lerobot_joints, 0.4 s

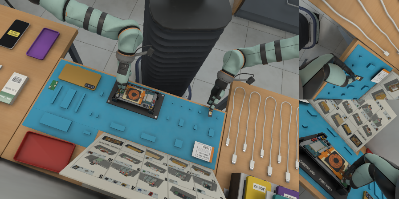R joints 24 66 -64 133 36 -100 132, 326 -265 51, 0 1 -100, 92 -38 0, 0, tips 13 34 102, 14 44 102, 6 38 53. L joints 69 38 -117 108 -1 -60 -43, 431 65 41, 86 -51 -6, 9 4 99, 0, tips 14 -35 104, 14 -44 105, 5 -38 52. Torso joints 306. Base. Camera 647 -244 724, -36 10 -93, 7 99 8
{"right_j1.pos": 23.6, "right_j2.pos": 65.6, "right_j3.pos": -64.3, "right_j4.pos": 132.9, "right_j5.pos": 36.4, "right_j6.pos": -99.5, "right_j7.pos": 132.1, "right_grip.pos": 0, "right_thumb_x.pos": 13.3, "right_thumb_y.pos": 34.2, "right_thumb_z.pos": 101.7, "right_index_x.pos": 14.4, "right_index_y.pos": 43.6, "right_index_z.pos": 102.2, "right_middle_x.pos": 5.5, "right_middle_y.pos": 37.7, "right_middle_z.pos": 53.1, "left_j1.pos": 68.8, "left_j2.pos": 38.5, "left_j3.pos": -117.1, "left_j4.pos": 108.0, "left_j5.pos": -0.8, "left_j6.pos": -60.3, "left_j7.pos": -43.1, "left_grip.pos": 0, "left_thumb_x.pos": 13.6, "left_thumb_y.pos": -34.8, "left_thumb_z.pos": 103.6, "left_index_x.pos": 14.5, "left_index_y.pos": -44.0, "left_index_z.pos": 104.9, "left_middle_x.pos": 5.5, "left_middle_y.pos": -37.9, "left_middle_z.pos": 52.3, "t1.pos": 305.7, "forward.pos": 0.0, "left.pos": 0.0, "turn_left.pos": 0.0}

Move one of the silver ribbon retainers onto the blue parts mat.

{"right_j1.pos": 23.7, "right_j2.pos": 65.8, "right_j3.pos": -64.0, "right_j4.pos": 133.2, "right_j5.pos": 36.9, "right_j6.pos": -99.7, "right_j7.pos": 132.0, "right_grip.pos": 4, "right_thumb_x.pos": 13.2, "right_thumb_y.pos": 27.5, "right_thumb_z.pos": 104.2, "right_index_x.pos": 13.1, "right_index_y.pos": 52.0, "right_index_z.pos": 105.0, "right_middle_x.pos": 5.5, "right_middle_y.pos": 36.7, "right_middle_z.pos": 62.1, "left_j1.pos": 68.8, "left_j2.pos": 38.4, "left_j3.pos": -117.1, "left_j4.pos": 108.0, "left_j5.pos": -0.8, "left_j6.pos": -60.2, "left_j7.pos": -43.0, "left_grip.pos": 0, "left_thumb_x.pos": 15.3, "left_thumb_y.pos": -42.9, "left_thumb_z.pos": 100.6, "left_index_x.pos": 15.1, "left_index_y.pos": -34.3, "left_index_z.pos": 101.5, "left_middle_x.pos": 5.5, "left_middle_y.pos": -37.9, "left_middle_z.pos": 52.2, "t1.pos": 305.8, "forward.pos": 0.0, "left.pos": 0.0, "turn_left.pos": 0.0}
